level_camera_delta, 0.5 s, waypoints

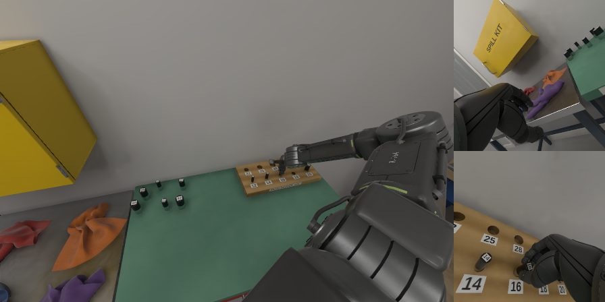R 251 580 549, 0 100 1, 21 -1 98, 9, tips 13 26 105, 20 49 105, 5 48 105, -9 36 47, -18 35 43. L -336 563 -89, -32 87 38, 56 50 -67, 39, tips 13 -14 105, 18 -66 105, 3 -65 105, -11 -65 102, -23 -67 92. Base. Head -40 40. Camera 1463, 0 64 77, 100 0 0

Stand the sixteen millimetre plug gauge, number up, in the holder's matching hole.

R500504500500500500491t499509498i500497499m500492496r500500500l500500500 L500500500500500500499t500500500i500500500m500500500r500500500l500500500 B500500500
